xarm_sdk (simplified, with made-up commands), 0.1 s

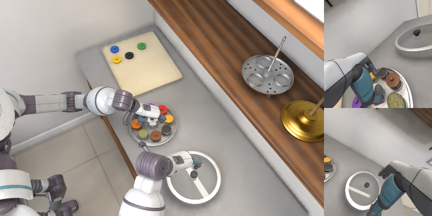R 707 -295 271, 0 0 -100, 100 0 0, 119, tips 21 -14 152, 30 130 154, 6 130 155. L 729 37 98, 7 -2 -100, -97 24 -8, 19, tips 24 -30 133, 26 -83 135, 9 -54 86. Base. Camera 490 -639 1353, 21 50 -84, 92 -40 0
right.set_servo_cartesian([707.2, -295.1, 271.0, 180.0, -0.1, 90.0])
right.set_gripper_position(850)
right.move_thumb(21.3, -13.5, 151.9)
right.move_index(30.0, 129.5, 153.6)
right.move_middle(5.7, 130.2, 154.5)
left.set_servo_cartesian([728.6, 36.9, 98.0, -175.6, 0.1, -103.9])
left.set_gripper_position(134)
left.move_thumb(23.7, -29.6, 133.4)
left.move_index(25.6, -82.9, 134.9)
left.move_middle(9.0, -54.5, 85.5)
base.move(0.0, 0.0, 0.0)

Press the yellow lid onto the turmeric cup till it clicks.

right.set_servo_cartesian([707.1, -294.2, 271.3, 180.0, 0.0, 90.0])
left.set_servo_cartesian([728.1, 101.8, 107.3, -175.8, 0.3, -99.7])
left.set_gripper_position(137)
left.move_thumb(23.8, -30.0, 133.5)
left.move_index(25.2, -84.9, 135.4)
left.move_middle(9.0, -54.5, 91.4)
base.move(0.0, 0.3, 0.0)
